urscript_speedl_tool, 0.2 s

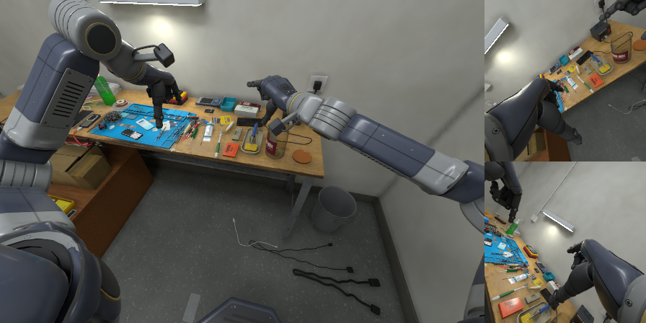R 44 279 500, -38 71 60, -38 -71 60, 72, tips 15 -12 123, 15 106 124, 6 44 74, -10 40 67, -21 39 60. L -195 275 448, 0 100 0, -22 0 -98, 72, tips 15 12 123, 15 -106 124, 6 -44 74, -10 -40 66, -21 -39 60. Camera 589, 0 73 69, 100 0 0

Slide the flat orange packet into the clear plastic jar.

speedl(in_tool([-0.003, -0.054, 0.053, 0.00, 0.00, 0.00]), a=5) # right
rq_move(65) # right
set_thumb([0.000, 0.000, 0.000]) # right
set_index([0.000, 0.000, 0.000]) # right
set_middle([0.000, 0.000, 0.000]) # right
set_ring([0.000, 0.000, 0.000]) # right
set_little([0.000, 0.000, 0.000]) # right
speedl(in_tool([-0.001, -0.002, 0.076, 0.00, 0.00, 0.00]), a=5) # left
rq_move(65) # left
set_thumb([0.000, 0.000, 0.000]) # left
set_index([0.000, 0.000, 0.000]) # left
set_middle([0.000, 0.000, 0.000]) # left
set_ring([0.000, 0.000, 0.000]) # left
set_little([0.000, 0.000, 0.000]) # left
